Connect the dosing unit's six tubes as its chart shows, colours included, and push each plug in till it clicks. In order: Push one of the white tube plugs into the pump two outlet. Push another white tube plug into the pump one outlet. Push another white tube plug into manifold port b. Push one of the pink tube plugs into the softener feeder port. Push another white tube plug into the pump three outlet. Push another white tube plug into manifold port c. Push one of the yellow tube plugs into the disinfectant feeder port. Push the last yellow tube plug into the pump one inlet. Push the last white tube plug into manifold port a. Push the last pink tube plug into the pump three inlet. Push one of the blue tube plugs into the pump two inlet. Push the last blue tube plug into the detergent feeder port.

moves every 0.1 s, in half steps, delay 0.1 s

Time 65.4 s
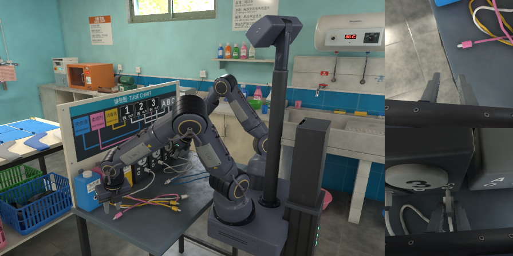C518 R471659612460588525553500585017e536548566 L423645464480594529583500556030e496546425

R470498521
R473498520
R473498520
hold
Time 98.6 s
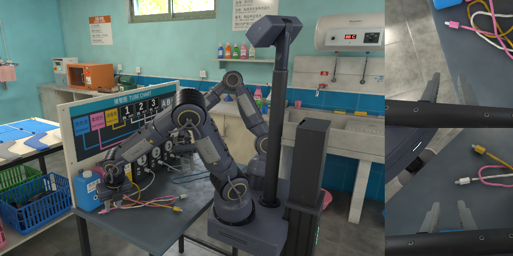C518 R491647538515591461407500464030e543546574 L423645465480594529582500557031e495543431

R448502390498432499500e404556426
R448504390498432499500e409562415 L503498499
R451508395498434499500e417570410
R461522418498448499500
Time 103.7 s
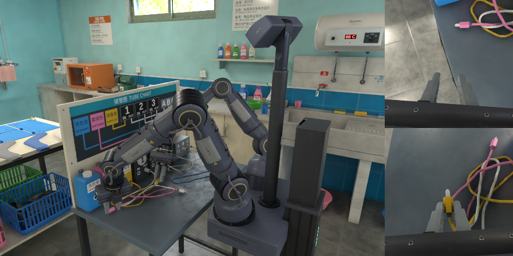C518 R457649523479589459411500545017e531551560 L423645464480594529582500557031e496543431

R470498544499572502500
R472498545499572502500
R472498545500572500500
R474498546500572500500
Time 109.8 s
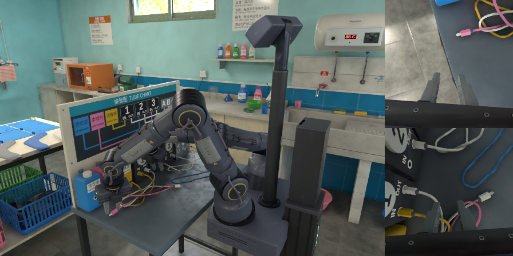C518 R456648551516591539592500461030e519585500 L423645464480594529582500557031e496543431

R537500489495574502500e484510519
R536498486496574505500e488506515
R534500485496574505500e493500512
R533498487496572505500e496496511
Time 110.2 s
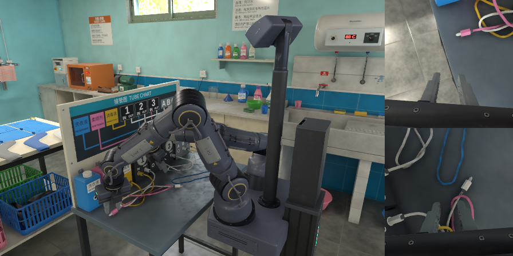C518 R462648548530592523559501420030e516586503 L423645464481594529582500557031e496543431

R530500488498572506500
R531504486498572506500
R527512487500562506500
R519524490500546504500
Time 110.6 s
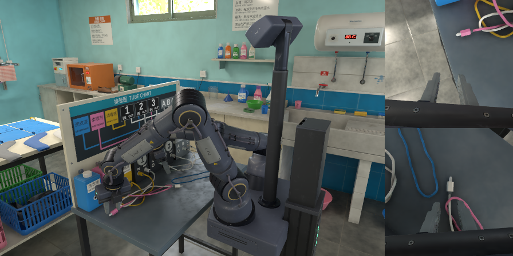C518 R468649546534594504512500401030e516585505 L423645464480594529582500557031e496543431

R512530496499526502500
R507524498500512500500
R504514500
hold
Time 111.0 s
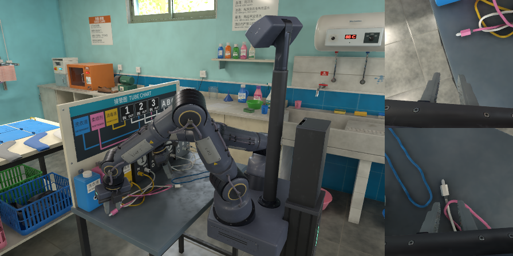C518 R470654545533594499494501400030e516586504 L423645464480594529582500557031e496543431

hold
hold
R509504504499496502500
R516512508499492502500e502508490
R528532511498486499500e505516482
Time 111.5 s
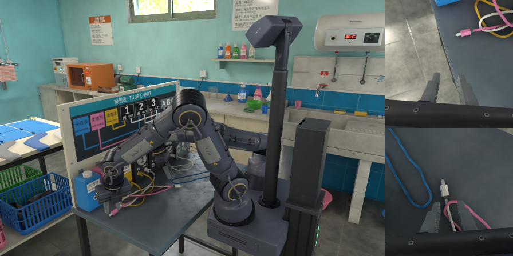C518 R471655545533595499495501400030e516586503 L423645464480594529582500557031e496543431

R536550512498484499500
R536562507
R526556504500496500500
R519542501
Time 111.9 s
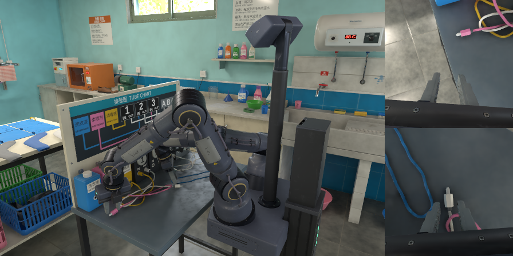C518 R477664547533594501504499400030e517589500 L423645464480594529582500557031e496543431

R510522502
R502508501
R496502500
R494500500
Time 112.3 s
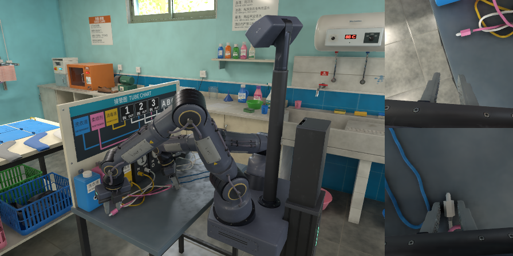C518 R479670547533594501505500400030e517591499 L423645464480594529582500557031e496543431

R494500500
hold
R498500499499500502470
hold
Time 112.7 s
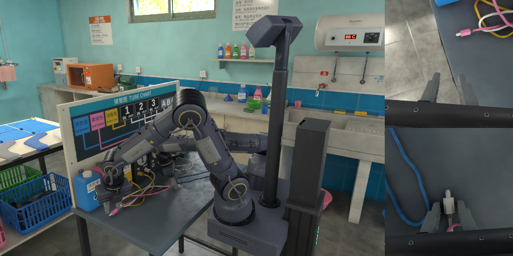C518 R477670547533594501504500400030e516592500 L423645464480594529582500557031e496543431

hold
hold
R503498499500500500500
R503498499
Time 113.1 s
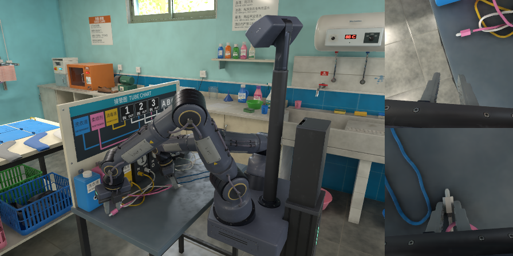C518 R477670547533595501504500400017e516592500 L423645464480594529582500557031e495543431

hold
R502490501
R502476501e503494499
R504446501e510480497
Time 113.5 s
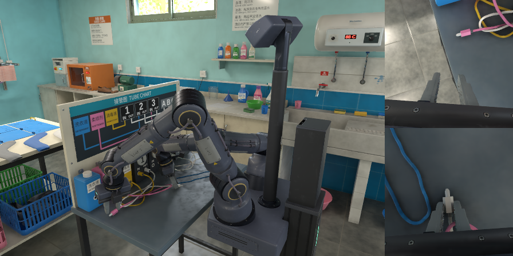C518 R477669547533594501504500400017e517592500 L423645464480594529582500557031e496543431

R505420504500496500500e515464499
R513408511500486500500e519452501
R522418521500474500500e522454498
R536446535500456500500e525462490
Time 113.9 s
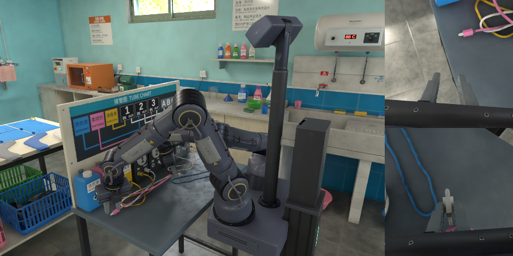C518 R478654548532595503511500401017e519585499 L423645464480594529582500557031e496543431

R545472550500442500500e529468486
R549492556500434500500e530472484
R548498557502430501500
R546500559502428501500
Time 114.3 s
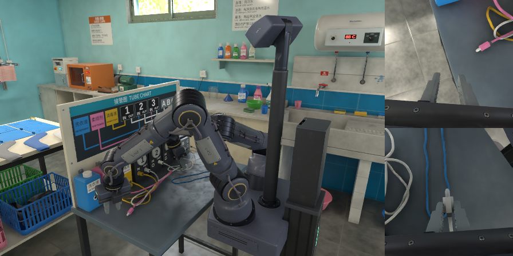C518 R487649558528595516551500414017e525577497 L423645464481594529582500557031e496543431

R540498563502428501500
R529498569500428500500
R520498576500426500500
R513500578502428501500e509452544
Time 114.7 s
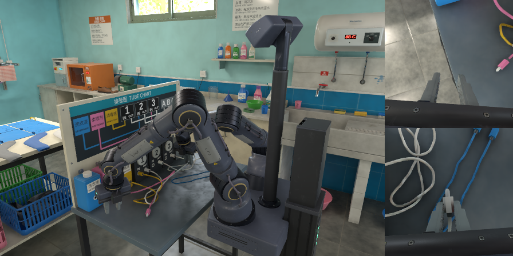C518 R493649572516595528587500450017e531568498 L423645464480594529582500557031e496543431

R509498581502428501500e508448557
R507498582502428501500e506442578
R500498584500428500500e507438597
R491498589500428500500
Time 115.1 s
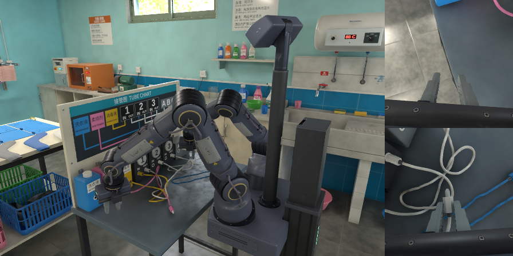C518 R494649588500595532600501499017e533557511 L423645464480594529582500557031e496543431

R483498594500428500500
R478498595502428501500
R479500593502428501500
R480506591499430502500
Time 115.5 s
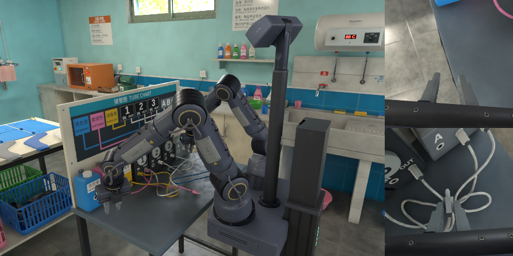C518 R490649607484595528587500549017e535546537 L423645464480594529582500557031e495543431

R481514587499434502500
R484530573502446501500
R489544550502460501500
R496540522500478500500
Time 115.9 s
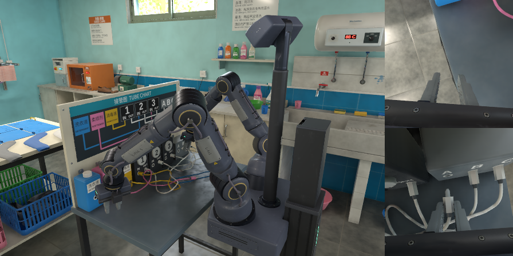C518 R486654624474594520560500580017e539545565 L423645464480594529582500557031e495543431

R501526509
R503510499
R503504499
hold
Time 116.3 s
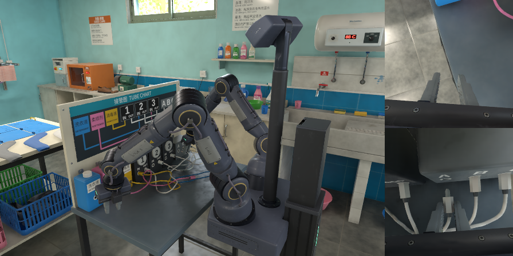C518 R486658626472594518555500584017e539548572 L423645464480594529582500557031e496543431

hold
hold
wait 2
R499500502501498503500
R496500505504498506500
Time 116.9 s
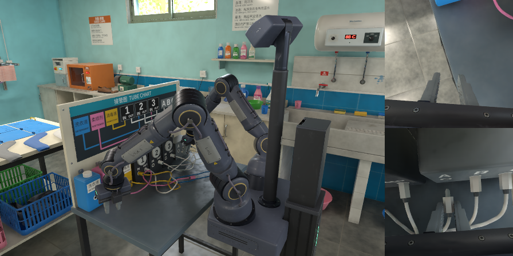C518 R486659625472595518555500584017e538549572 L423645464480594529582500557031e496543431

R487500510506498507500
R480500514504500506500
R474500518502500505500
R472500521
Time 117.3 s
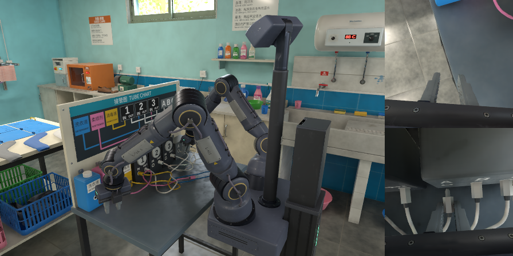C518 R483659627469593520554500584017e538549574 L423645464480594529582500557031e496543431

R473500520
R473500520
R473498520
R472498521
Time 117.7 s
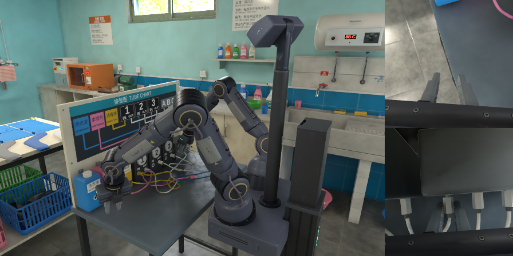C518 R480659629470593519554501584017e535552575 L423645463480594529582500557031e495543431

hold
R481498516
R487498512e497502497
R493498508
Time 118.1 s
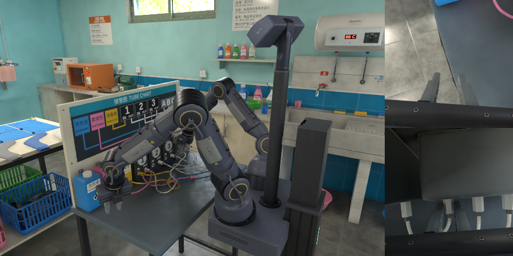C518 R479659630470594518554501584017e535553575 L423645463480594529582500557031e495543431

R499498502
R504498500
R505498498
hold
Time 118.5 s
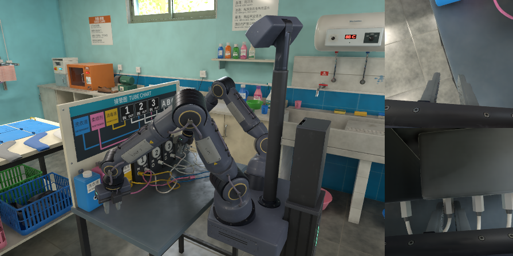C518 R479659630468593520554500584017e535552574 L423645464480594529582500557031e495543431

hold
R505498498502498501510 L508498507502504501500
R505496498 L514498518502510501500
R508488497500500500500 L533498547501524503500
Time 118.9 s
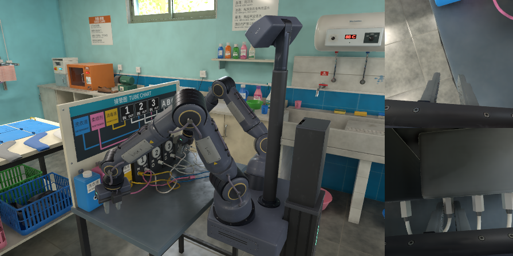C518 R479659630468592521554500584017e536551574 L423645464481594529583500556031e496543431

R511474494 L552500576501540503500
R521448489 L570500602502554501500
R528432487500498500503 L575500611502558501500e482506502
R541440494500494500500 L580502619504562501500
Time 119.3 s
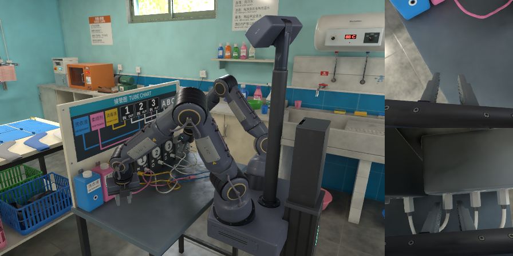C518 R481654629468592521554500584027e539548572 L432645478488593534594500533031e496542432

R559458504500490500500 L581502622504564500500
R586482516498484499500 L580502619503564499500
R608494527499478497500 L580500619503564499500
R623498533499476497500 L584500621504564500500
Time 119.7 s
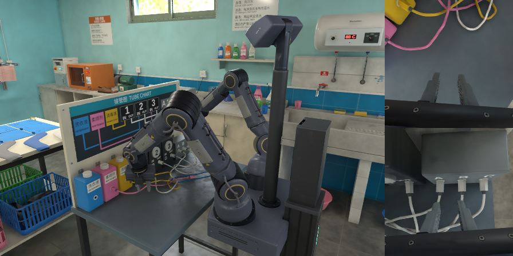C518 R492645629466592518548500588030e551541572 L448646503504593538599500489031e489545434

R624500533499474497500 L582500615504560500500
R628500535499474497500 L582502615503562499500
R627500532499474497500 L579502617503564499500
R611500528499476497500 L580502615503564497500
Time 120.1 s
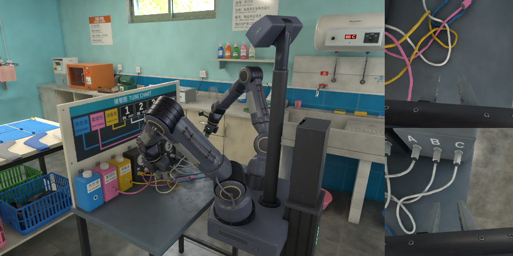C518 R518645637465593511532500595030e571539580 L465646528521592533584500446031e475551445

R596498524501480498500 L581502613503562497500
R563498516501488498500 L576504607503560497500
R534498507500494500500 L572510601503556497500
R513500501 L558524583503546499500
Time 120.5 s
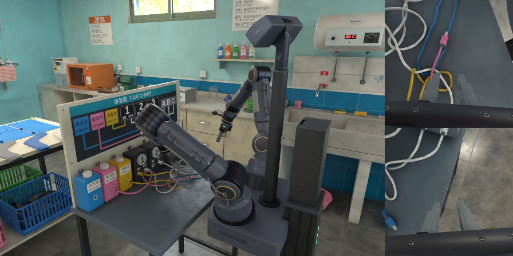C518 R537645642465593506518500598030e580539583 L481647551536591522552500415031e463562467

R504500500 L539532554503530499500
L520528527502516501500
L506518507500506500500
L500508500
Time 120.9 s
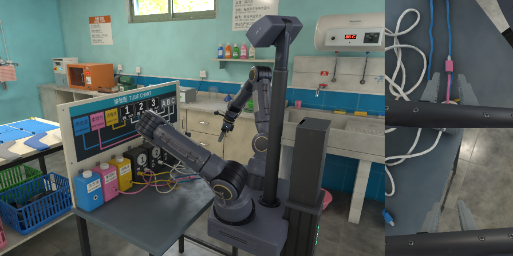C518 R539645642465593506517500598030e581539583 L490653564541590513530500404031e460571484

hold
hold
hold
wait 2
R500498494 L500500496
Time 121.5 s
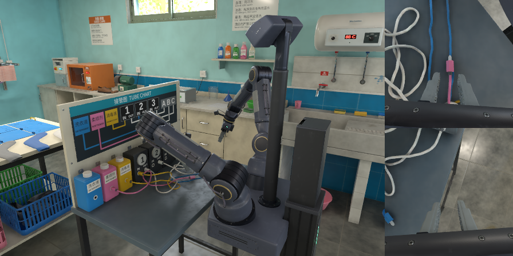C518 R539645642465593506517500598030e581539583 L490654565541590512529500404031e460572485

hold
R500496496 L500498496
Re490500498
hold
